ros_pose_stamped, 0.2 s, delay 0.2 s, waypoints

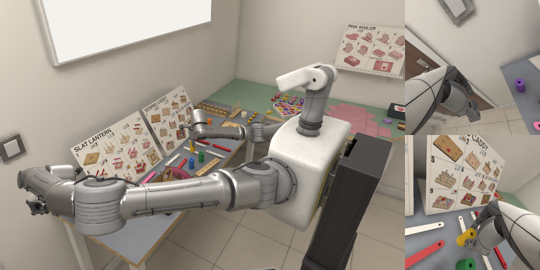R 678 -203 905, 0 0 -100, 74 -67 0, 12, tips 15 31 134, 16 70 135, 7 49 67, -11 44 64. L 703 549 973, 1 0 -100, -90 -43 0, 6, tips 17 -34 123, 18 -67 124, 7 -47 80, -11 -43 71. Base. Camera -120 757 1720, 52 -68 -52, -79 -61 2
right_pose: {position: {x: 0.6784, y: -0.2026, z: 0.9051}, orientation: {x: 0.914, y: 0.405, z: -0.002, w: 0.002}}
right_gripper: {position: 0.0117}
right_thumb: {thumb_x: 0.0154, thumb_y: 0.0314, thumb_z: 0.1340}
right_index: {index_x: 0.0162, index_y: 0.0698, index_z: 0.1352}
right_middle: {middle_x: 0.0073, middle_y: 0.0487, middle_z: 0.0674}
right_ring: {ring_x: -0.0111, ring_y: 0.0435, ring_z: 0.0645}
left_pose: {position: {x: 0.7025, y: 0.5486, z: 0.9725}, orientation: {x: 0.845, y: -0.535, z: 0.003, w: 0.000}}
left_gripper: {position: 0.0064}
left_thumb: {thumb_x: 0.0170, thumb_y: -0.0345, thumb_z: 0.1227}
left_index: {index_x: 0.0182, index_y: -0.0672, index_z: 0.1240}
left_middle: {middle_x: 0.0067, middle_y: -0.0470, middle_z: 0.0799}
left_ring: {ring_x: -0.0108, ring_y: -0.0434, ring_z: 0.0709}
base: {forward: 0.0000, left: 0.0000, turn_left: 0.000}

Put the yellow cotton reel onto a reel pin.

right_pose: {position: {x: 0.6784, y: -0.2026, z: 0.9048}, orientation: {x: 0.916, y: 0.402, z: -0.002, w: -0.002}}
right_gripper: {position: 0.0000}
right_thumb: {thumb_x: 0.0224, thumb_y: 0.0644, thumb_z: 0.1210}
right_index: {index_x: 0.0225, index_y: 0.0381, index_z: 0.1213}
right_middle: {middle_x: 0.0072, middle_y: 0.0487, middle_z: 0.0678}
right_ring: {ring_x: -0.0110, ring_y: 0.0398, ring_z: 0.0671}
left_pose: {position: {x: 0.7026, y: 0.5486, z: 0.9722}, orientation: {x: 0.843, y: -0.537, z: -0.001, w: 0.001}}
left_gripper: {position: 0.0063}
left_thumb: {thumb_x: 0.0169, thumb_y: -0.0343, thumb_z: 0.1218}
left_index: {index_x: 0.0183, index_y: -0.0663, index_z: 0.1239}
left_middle: {middle_x: 0.0066, middle_y: -0.0473, middle_z: 0.0802}
left_ring: {ring_x: -0.0108, ring_y: -0.0434, ring_z: 0.0710}
base: {forward: 0.0001, left: 0.0003, turn_left: 0.000}
